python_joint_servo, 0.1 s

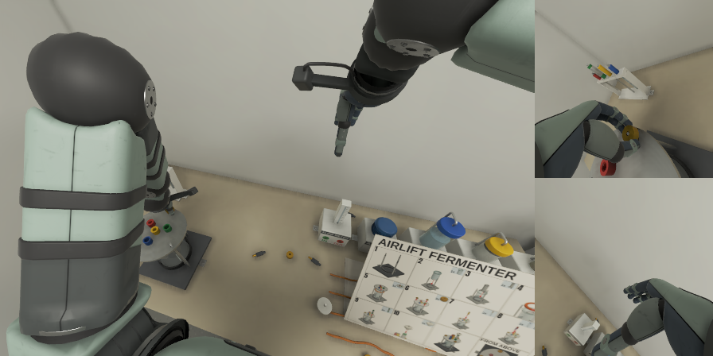R joints 158 8 68 88 74 -31 -12, 457 -24 512, 0 0 -100, 100 0 0, 81, tips 13 -10 103, 18 89 104, 3 90 105, -11 90 102. L joints 144 0 -29 135 6 18 39, 377 420 196, 0 0 -100, -53 -85 0, 18, tips 13 -25 104, 19 -56 105, 5 -55 105, -8 -34 51. Torso joints 744. Base. Camera 130 22 717, 66 19 -73, 27 -96 0
right.servo_j([2.760, 0.137, 1.191, 1.534, 1.295, -0.548, -0.202])
right.gripper.move(0.081)
right.move_thumb(0.013, -0.010, 0.103)
right.move_index(0.018, 0.089, 0.104)
right.move_middle(0.003, 0.090, 0.105)
right.move_ring(-0.011, 0.090, 0.102)
left.servo_j([2.510, 0.007, -0.502, 2.354, 0.108, 0.310, 0.677])
left.gripper.move(0.018)
left.move_thumb(0.013, -0.025, 0.104)
left.move_index(0.019, -0.056, 0.105)
left.move_middle(0.005, -0.055, 0.105)
left.move_ring(-0.008, -0.034, 0.051)
torso.move(0.744)
base.move(0.000, 0.000, 0.000)

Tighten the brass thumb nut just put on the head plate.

right.servo_j([2.758, 0.136, 1.190, 1.533, 1.294, -0.547, -0.202])
left.servo_j([2.531, 0.112, -0.697, 2.369, -0.266, 0.433, 0.067])
left.gripper.move(0.003)
left.move_thumb(0.014, -0.035, 0.102)
left.move_index(0.019, -0.052, 0.104)
left.move_middle(0.005, -0.052, 0.104)
left.move_ring(-0.008, -0.034, 0.049)
